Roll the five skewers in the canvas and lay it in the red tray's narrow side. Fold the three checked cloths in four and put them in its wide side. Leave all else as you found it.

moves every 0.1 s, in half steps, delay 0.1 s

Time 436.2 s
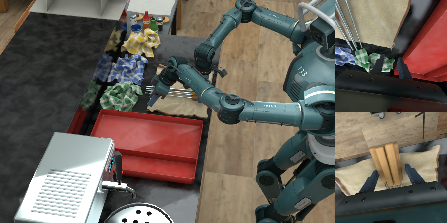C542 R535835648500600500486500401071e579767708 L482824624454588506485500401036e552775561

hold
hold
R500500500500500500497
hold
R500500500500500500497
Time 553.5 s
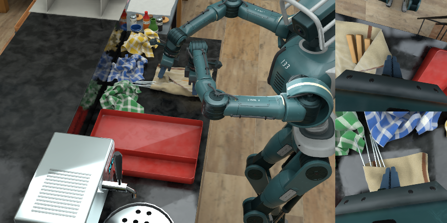C542 R492831674470595504514500599003e566768719 L526823637500600500485500401002e539773564

L496508495
hold
hold
hold
L499506497
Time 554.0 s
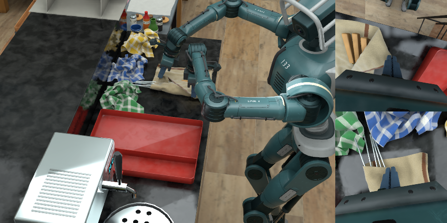C542 R492831674470595504514500599003e566768719 L526825636500600500485500401002e539774562

L499514494
L496522492
L494524491
L495526489
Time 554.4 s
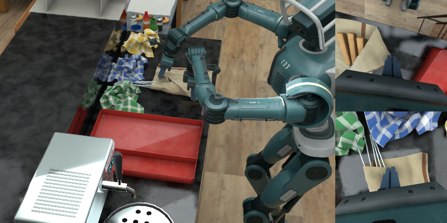C542 R492831674470595504514500599003e566768719 L525828635500600500485500401002e539775561

L495524489
L497518491
L497512493500500500507
L498506496
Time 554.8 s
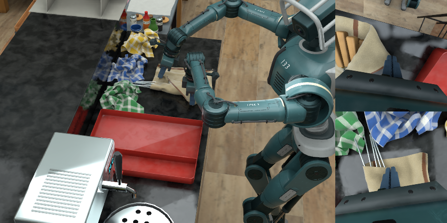C542 R492831674470595504514500599003e566768719 L524833633500600500485500401002e539778559

L498502496500500500507
hold
L499500497500500500507
L501500498
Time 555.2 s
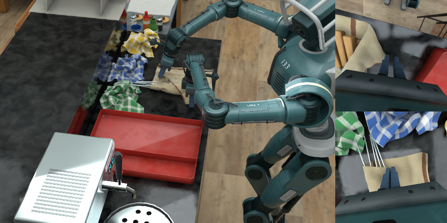C542 R492831674470595504514500599003e566768719 L524834632500600500485500401013e539778559

L501498498
L503490499
L503482499500500500504
Re500500500 L506472499e501478498
